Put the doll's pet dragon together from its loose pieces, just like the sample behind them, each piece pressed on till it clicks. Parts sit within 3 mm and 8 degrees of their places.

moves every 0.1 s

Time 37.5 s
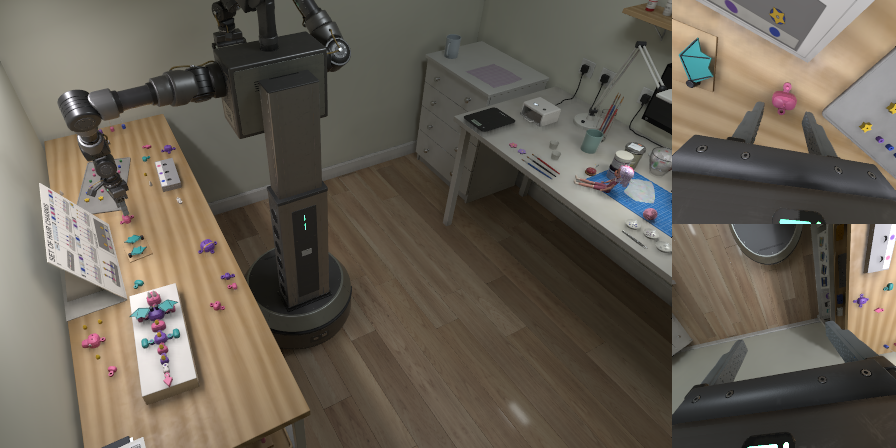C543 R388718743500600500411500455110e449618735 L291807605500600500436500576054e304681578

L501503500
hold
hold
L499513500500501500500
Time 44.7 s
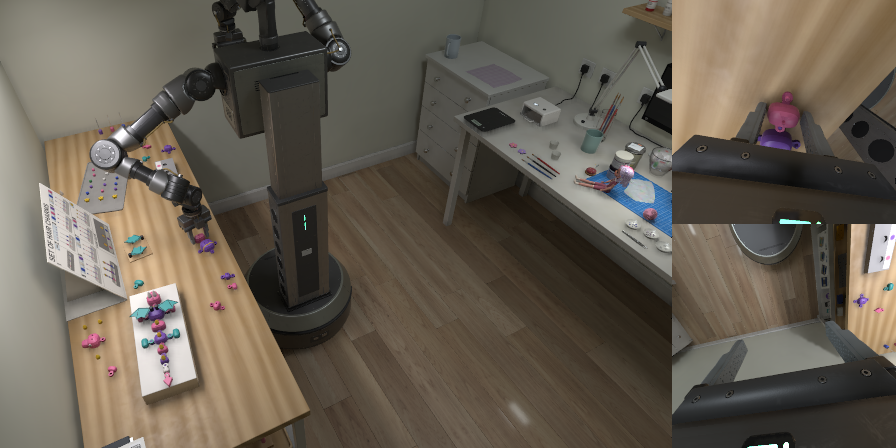C543 R388718743500600500411500455110e449618735 L369818577500600500574500567049e312724578

L500497500
L500487500
L499478503
L492479518
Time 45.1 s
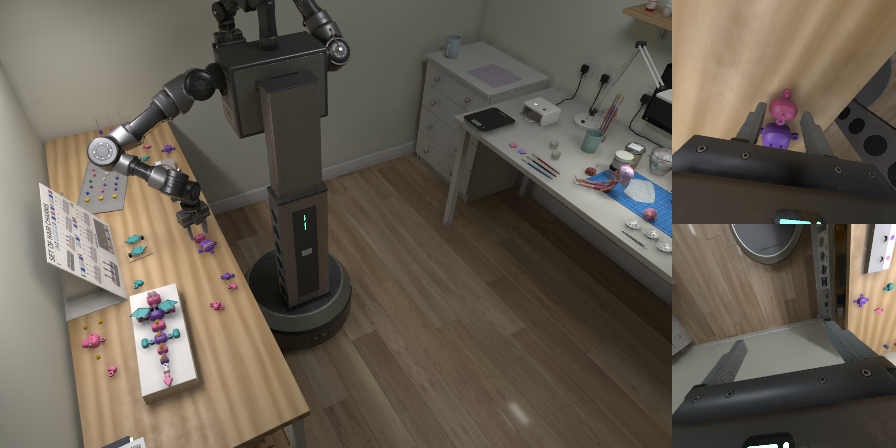C543 R388718743500600500411500455110e449618735 L369813578500600500574500567049e312721578

L484487536
L478494547
L477497551501501500500
L477497553501502500500
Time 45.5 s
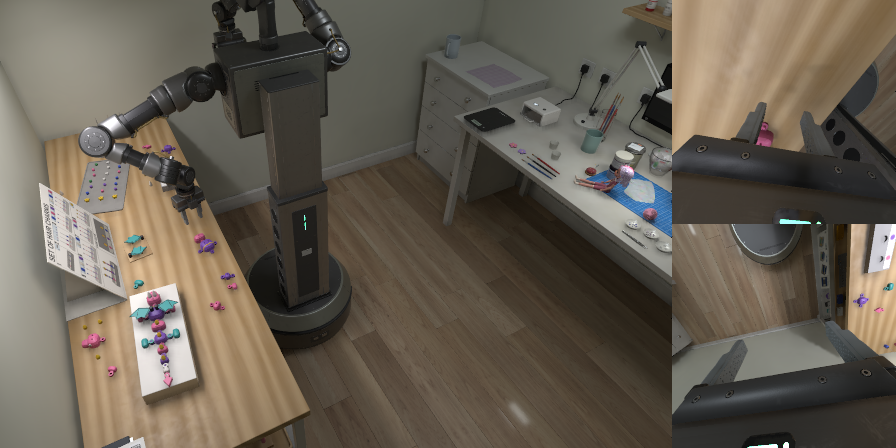C543 R388718744500600500411500455110e449618735 L360810598500600500575500567049e304713583

L478497551500503499500
L480497545
L482497539500502500500
L484497536500503500500
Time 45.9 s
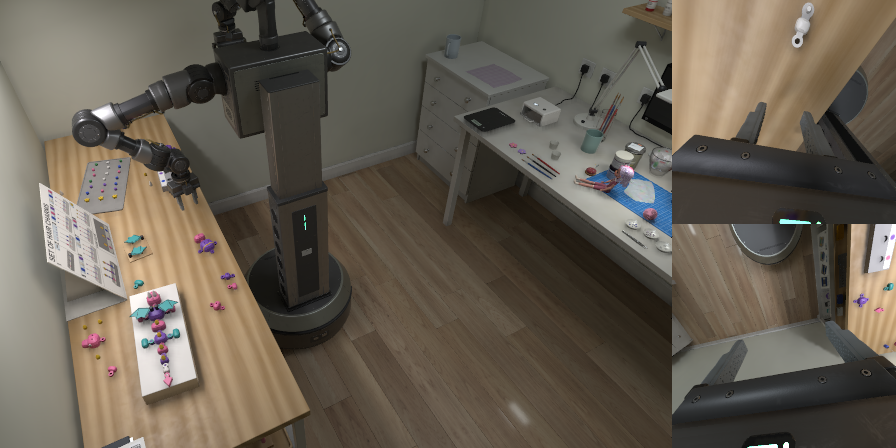C543 R388718743500600500411500455110e449618735 L352808617500600501577500564049e298704590

L483497536500503500500
L482497536499503500500
L480497539499503499500
L478497544499504500500e489513537
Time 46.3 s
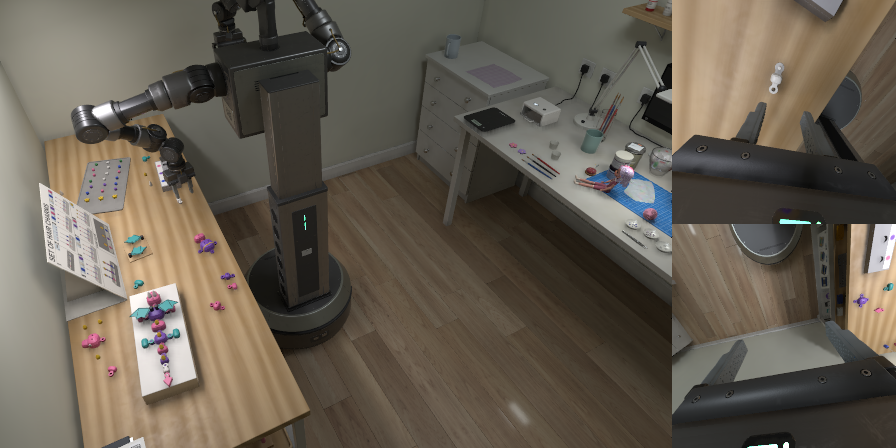C543 R388718743500600500411500455110e449618735 L343807633500600501580499560049e295706599

L476496548499504500500e490511542
L475496551499505500500
L476497550499505500500
L477498550499505500500
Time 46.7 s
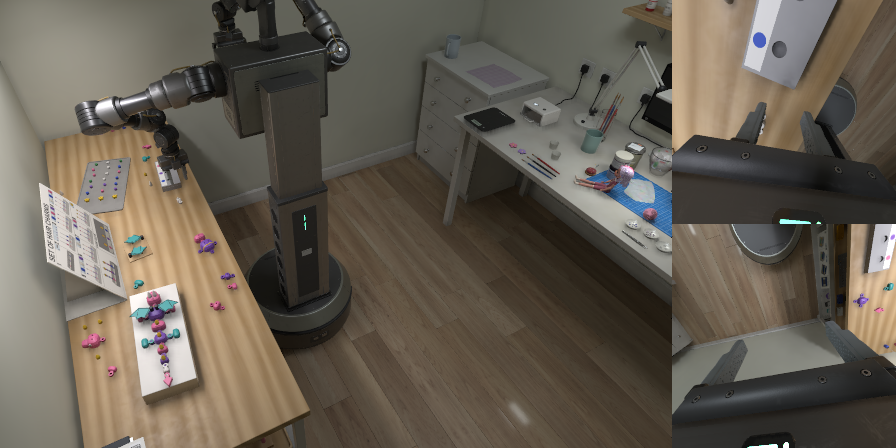C543 R388718744500600500411500455110e449618735 L333805654500600501584500555049e291709615

L477498551499504500500
L477499552500504500500
L478500551500505500500
L478501551500505500500e500502536
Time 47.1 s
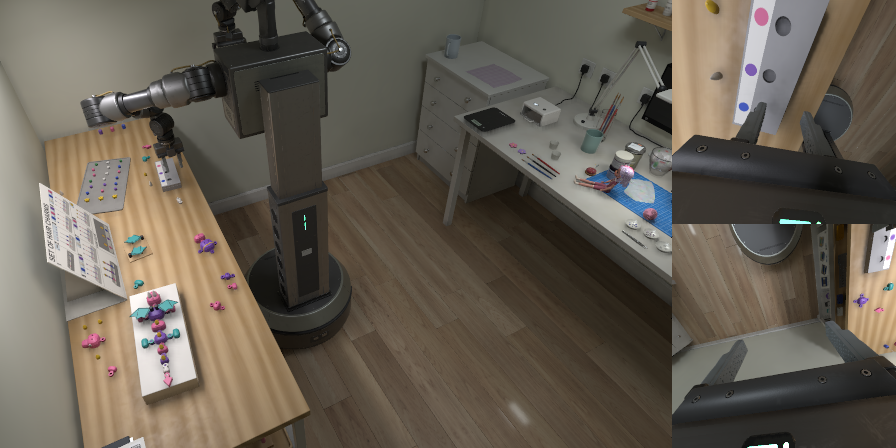C543 R388718743500600500411500455110e449618735 L323805676501600500587499549049e290711629

L477501552500504501500e501501538
L477501552500504501500
L478502552500504500500
L478502552500504500500
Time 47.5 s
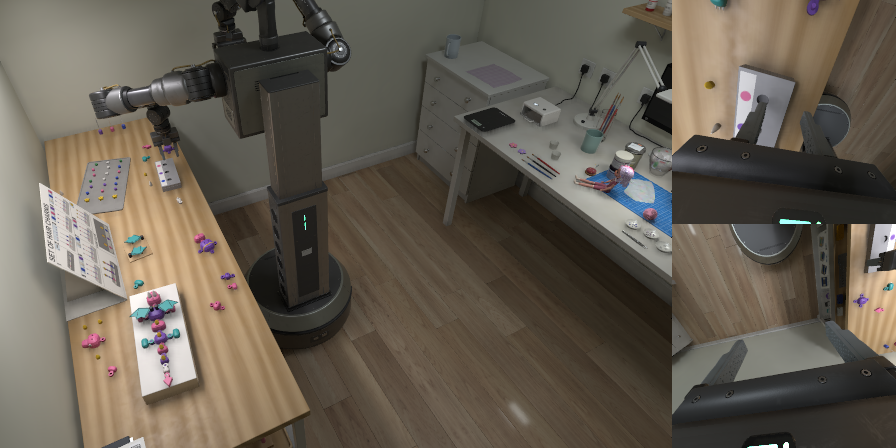C543 R388718743500600500411500455110e449618735 L315806695500600500590500544049e291712645

L478502552501504501500
L478502552501503501500
L479502550500503501500
L480502547
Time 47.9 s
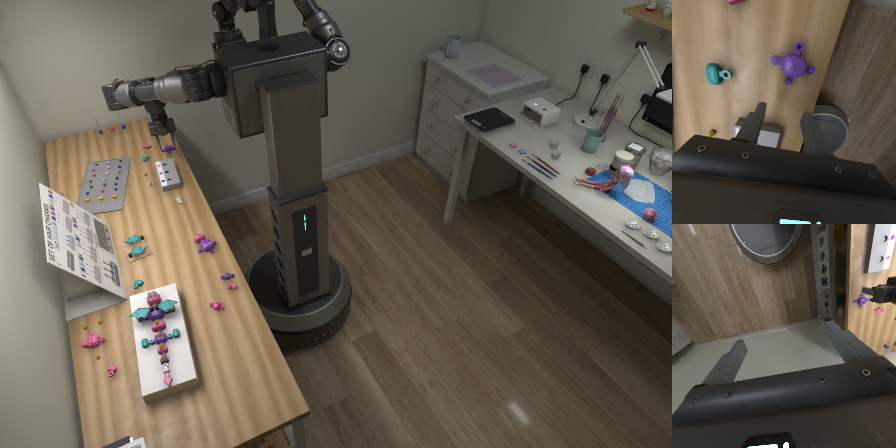C543 R388718743500600500411500455110e449618735 L305807719500600500592500539049e296713662

L483502540501502501500
L487501529
L492501517
hold
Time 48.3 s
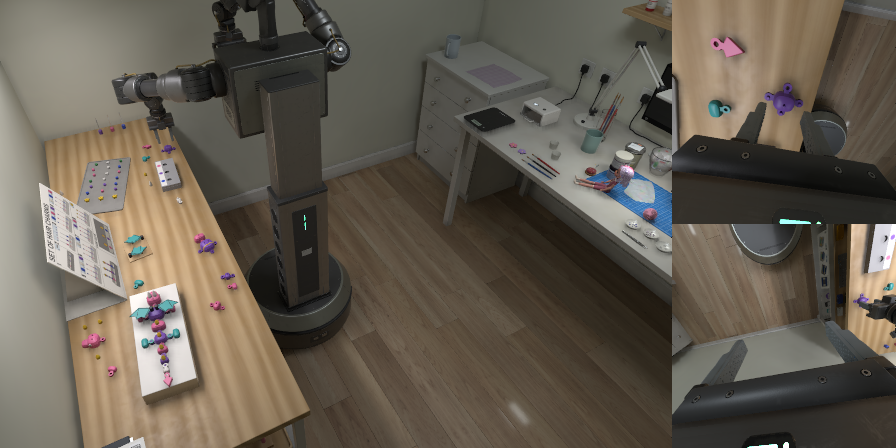C543 R388718744500600500411500455110e449618735 L300807730500600500592500538049e301713674

L499500500500500500500
hold
hold
L501511500
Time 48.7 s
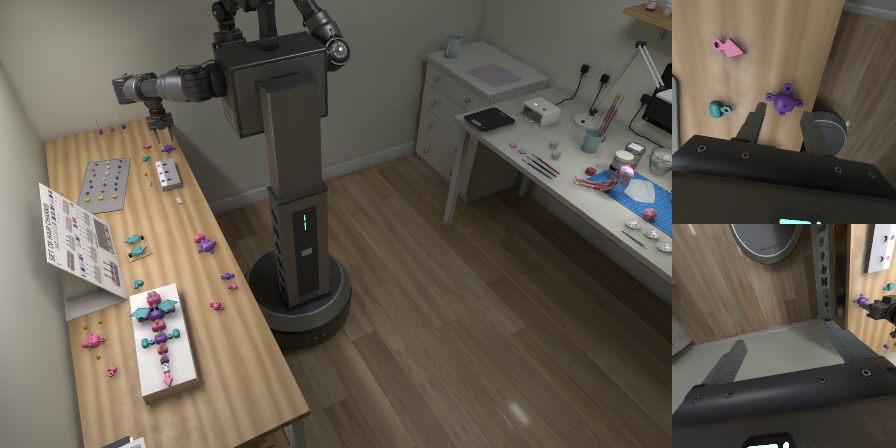C543 R388718743500600500411500455110e449618735 L300808729500600500592500538049e301713674

L502521500
L502523500
L500517500
L500509500
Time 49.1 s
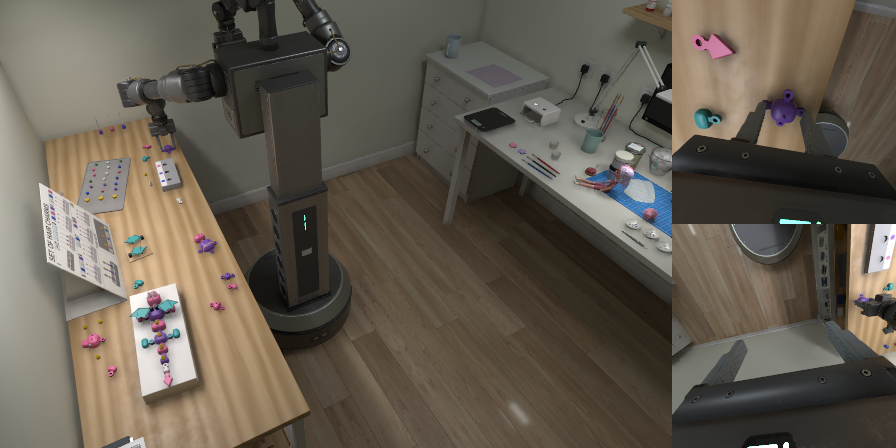C543 R388718744500600500411500455110e449618735 L300816729500600500592500538049e304718676

L500503500500501500460
L501500500500501500460
L500500500500500500460
L500500500500500501462
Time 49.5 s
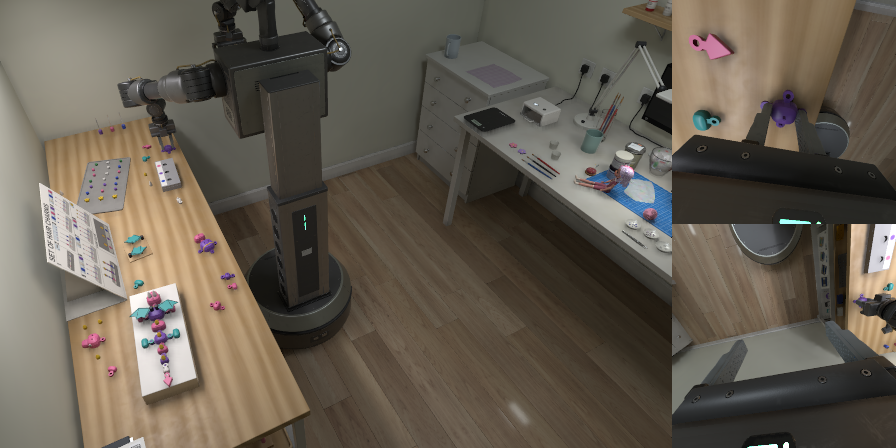C543 R389718743500600500411500455110e449618735 L300816729500600500593500538034e304718676

L500499500500499500500
L500492500500494500500
L500485500500487500500
L500482500500475500500
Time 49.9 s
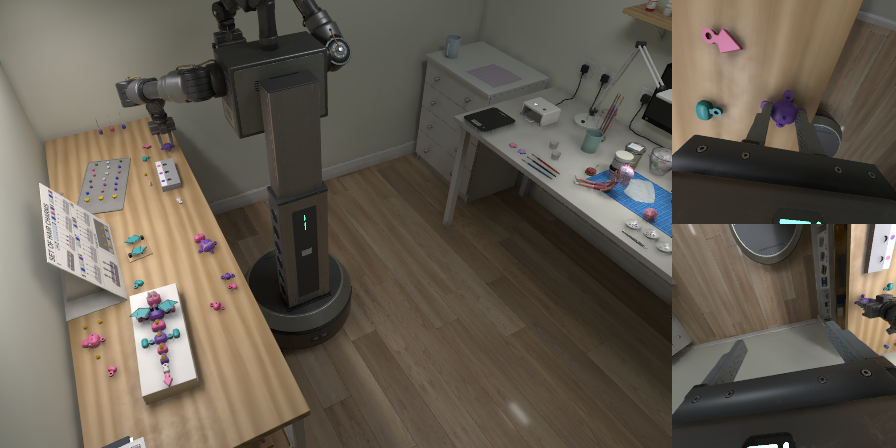C543 R388718744500600500411500455110e449618735 L300812730500600500587500550034e303717675

L500484499500464500500
L500486499500457500500
L500487500500454500500e497495498
L500488500500453500500e496490499
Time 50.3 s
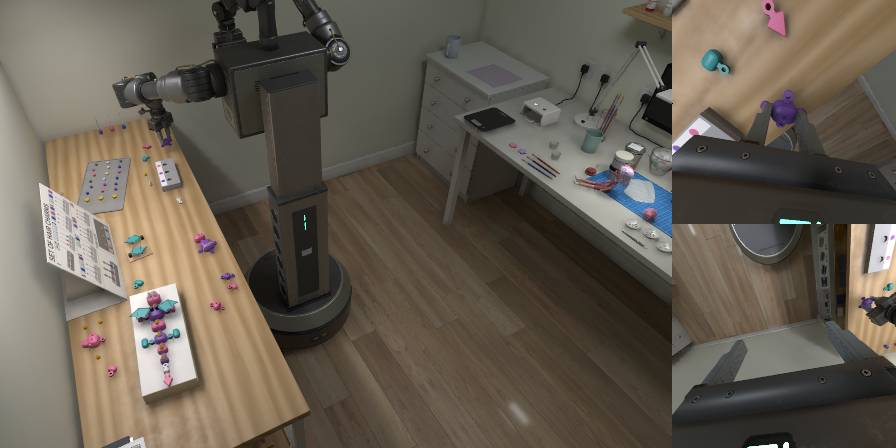C543 R388718743500600500411500455110e449618735 L300807729500600500541500591034e301716673

L500488499500454500500e496489501
L500488499500454500500e496490499
L500489499500454499500e496488499
L499489499500453499500e496487499
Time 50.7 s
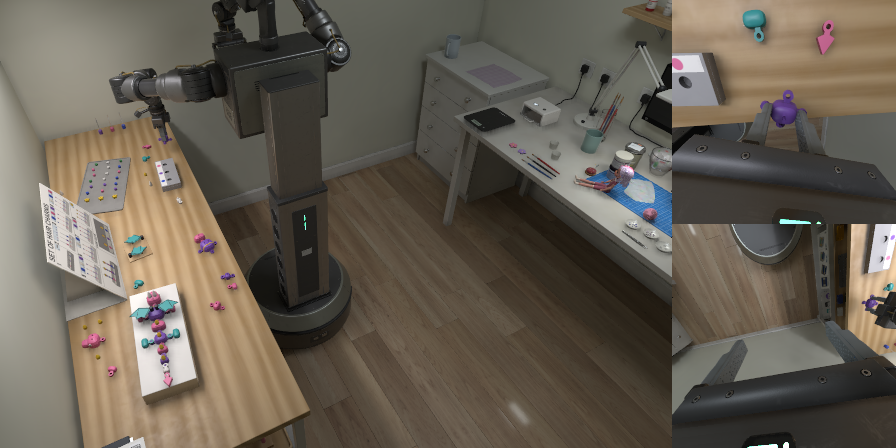C543 R389718743500600500411500455110e449618735 L300802729500600500475500597034e300711673

L499489499500454500500e497489500
L499490498500453500500e497490501
L498490498500453500500e497490500
L497490497500453500500e496490496
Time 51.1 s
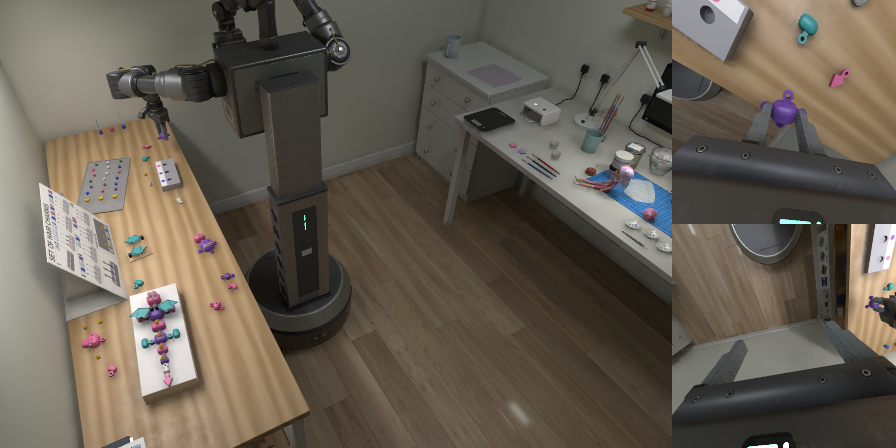C543 R388718744500600500411500455110e449618735 L299798728500600500420499560034e298707672

L497491495500453499500e496492497
L496492494500453499500e495489494
L495494493500453500500e496494495
L493496491500453500500e495496491
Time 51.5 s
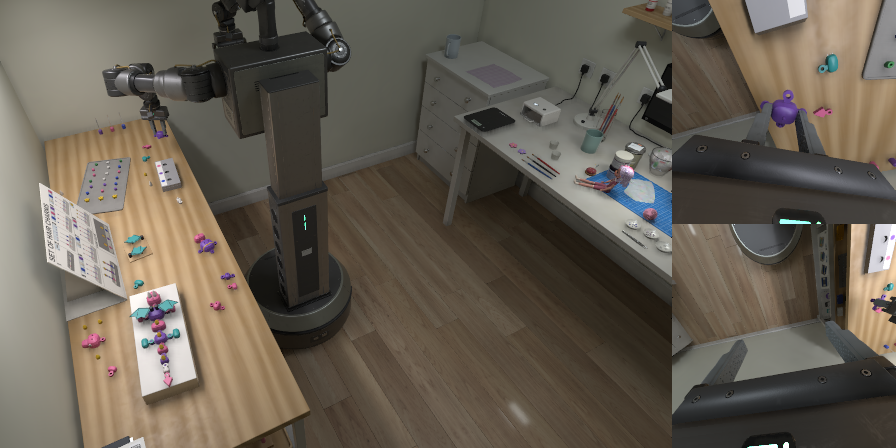C543 R388718743500600500411500455110e449618735 L297795726500600500400500496034e296703670

L492498490500454500500e495496490
L492499490500457500500e496499490
L492500490500461500500e497504491
L494503492500472500500e498504492
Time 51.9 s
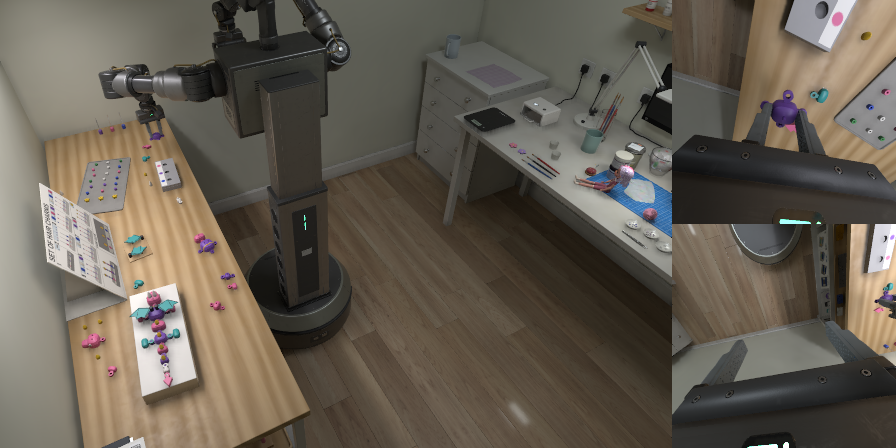C543 R388718743500600500411500455110e449618735 L294794722500600500416500445034e295703666

L496504495500482500500
L498502498500490500500
hold
hold
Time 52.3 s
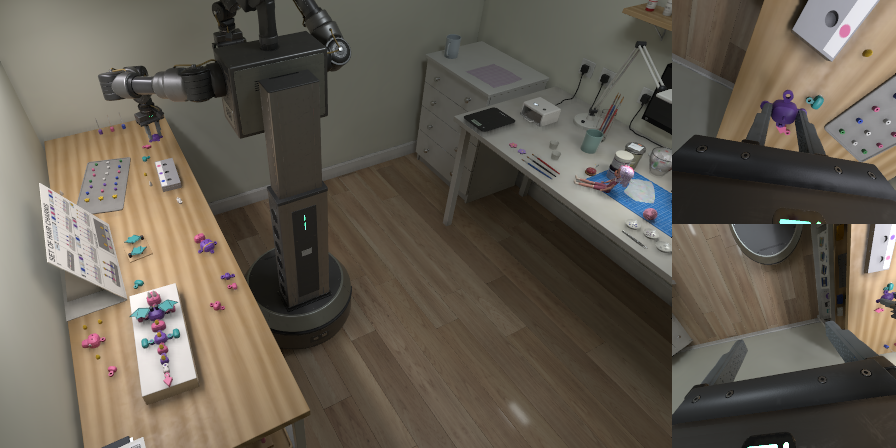C543 R388718743500600500411500455110e449618735 L293796721500600500427500431034e294704665

hold
B498500500
B493500500
B486500500
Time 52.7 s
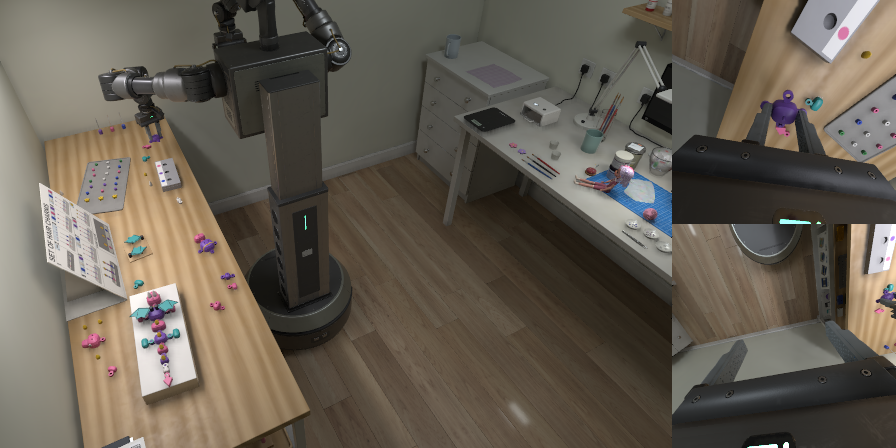C543 R389718742500600500411500455110e449618734 L294796719500600500427500432034e295704664

B479500500
L501498497 B472500500
B464500501
B458500501
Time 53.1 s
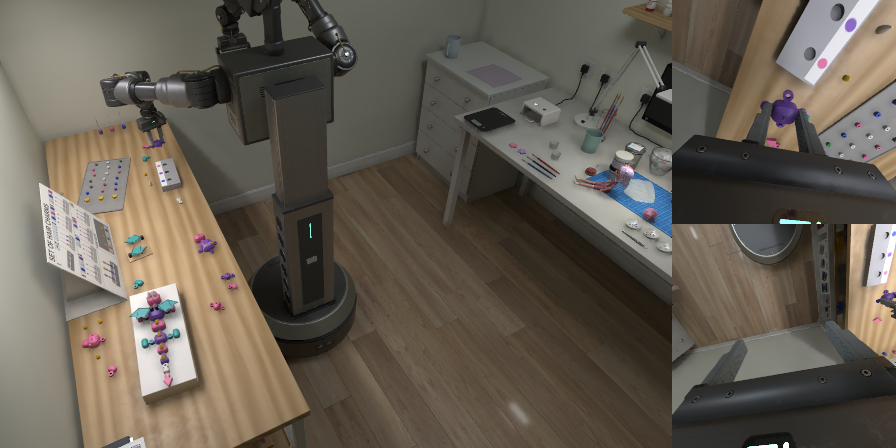C543 R395718730500600500411500455110e454618723 L299796707500600500427500432034e300704653

B452500501
B447500500
B441500501
B438500501
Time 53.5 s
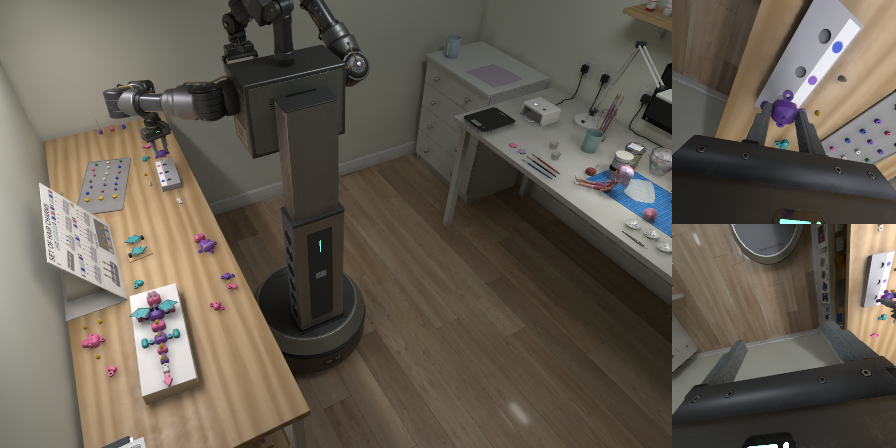C543 R405718709500600500411500455110e464618704 L310796686500600500427500431034e310704633

B433500501
B432500500
B429500501
B427500501
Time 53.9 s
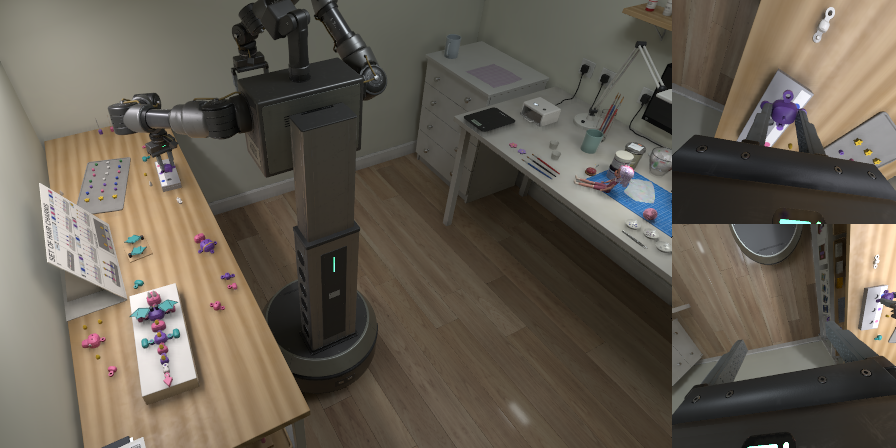C543 R419718682500600500411500455110e477618678 L323796659500600500427500431034e324704607

B426500501
B427500501
B428500501
L500500501 B429500501
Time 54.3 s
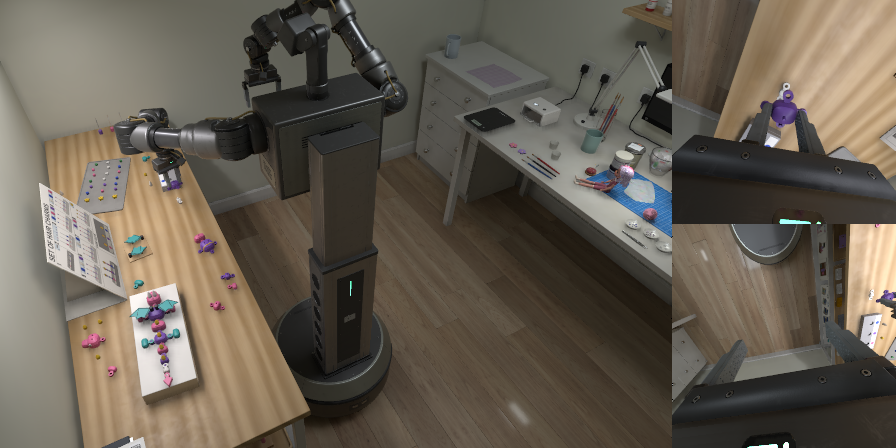C543 R433718654500600500411500454110e492618650 L338795631500600500428500431034e338704578

B432500501
B435500501
B439500501
B444500500
